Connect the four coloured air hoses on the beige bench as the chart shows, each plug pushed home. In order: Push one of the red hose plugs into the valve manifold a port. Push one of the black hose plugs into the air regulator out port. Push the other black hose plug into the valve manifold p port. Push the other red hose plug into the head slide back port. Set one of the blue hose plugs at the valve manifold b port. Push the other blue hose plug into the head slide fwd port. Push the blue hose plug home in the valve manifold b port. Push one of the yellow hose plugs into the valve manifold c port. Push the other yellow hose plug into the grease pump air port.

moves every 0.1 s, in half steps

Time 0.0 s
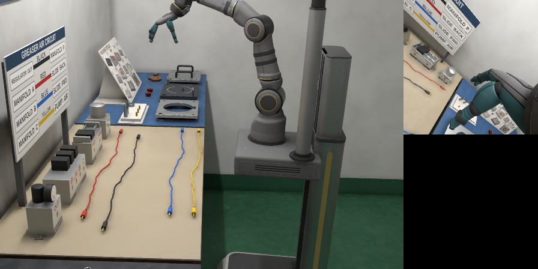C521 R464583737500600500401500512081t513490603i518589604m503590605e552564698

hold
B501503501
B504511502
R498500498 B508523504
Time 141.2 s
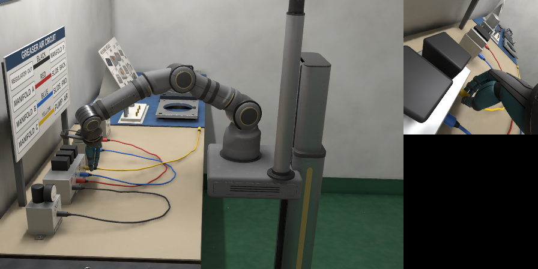C521 R412670624492599487512514598007t513530604i521549605m507549605e483595633

R480498498
R476498497
R474498495t504527487i498487495
R477500494
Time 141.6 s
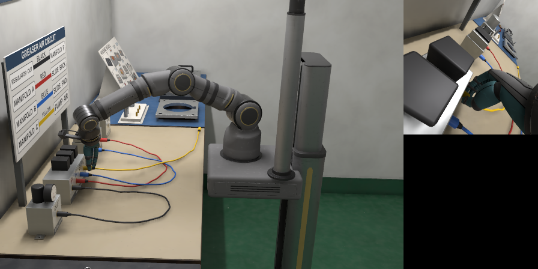C521 R410670624492599487512514598007t513530604i520550605m506549605e482598633

R479496492
R479498494
R478498498
hold
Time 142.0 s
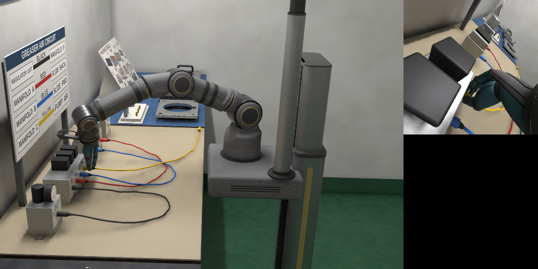C521 R410670624493599487512514598007t511531604i520551605m506551605e481599633

R484500498
hold
hold
R484500496498498502500
R481500494
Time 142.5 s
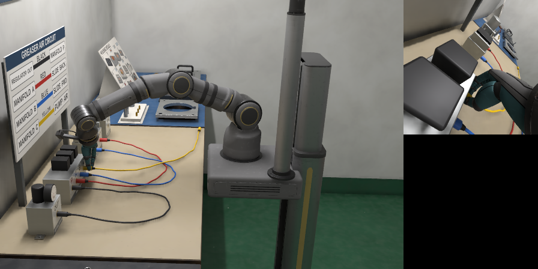C521 R409670624493599487512514598007t507532603i520551605m508552605e481599633

hold
hold
Rt509524488
hold
R486500495
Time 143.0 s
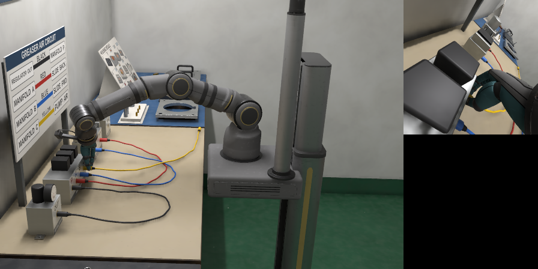C521 R408670624493599487512514598007t505532603i520551605m508552605e480601632

hold
R492500497
R500500498
R504500500
R506500501
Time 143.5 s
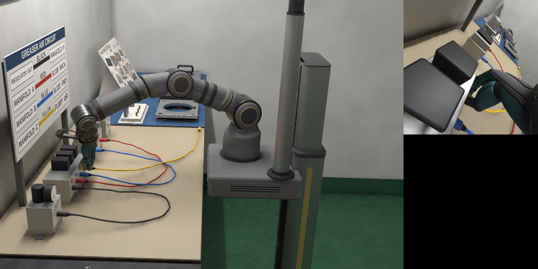C521 R408670624492599486512514598007t507532603i520551605m508552605e481599633

Rt504513495i498493497m498492497
Rt499500500i499500500m499500500
Rt499500500i500501500m500501500
Rt499499500i500502500m500502500
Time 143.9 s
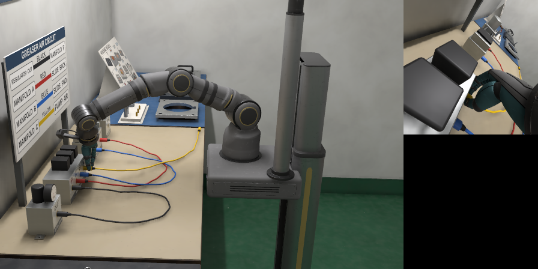C521 R409670624492599486511515598010t506530603i520552606m508553606e482598633

Rt500499500i500502500m500502500
R500500500t500498500i500502500m500502500
Rt502490500i500507499m499507499
Rt504491501i500506500m499505500
Rt505493501i500503500m498502500
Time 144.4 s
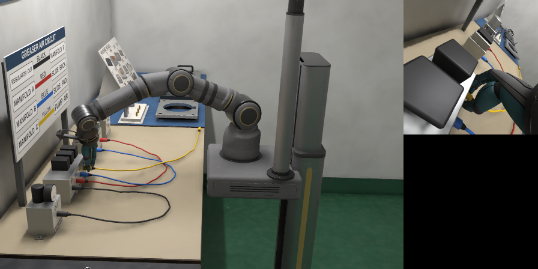C521 R409670624492599486511515598024t508523604i520558605m507559605e482598633

Rt504497501
hold
Rt502500500
R504488502t501500500
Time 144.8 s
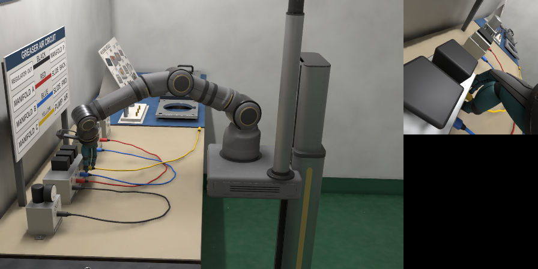C521 R409670624492599486511515598026t512520604i520559605m506559606e482598633

R512468501
R532448501500506500500
R558438500502514500500
R584438509502526498500
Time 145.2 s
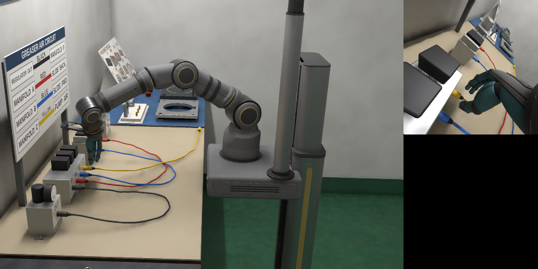C521 R414662624491599487515514598026t512520604i520558605m506559606e485592634

R598448526504536498500
R601462553504542496500
R594478578504544496500e552440540
R586490600504546496500
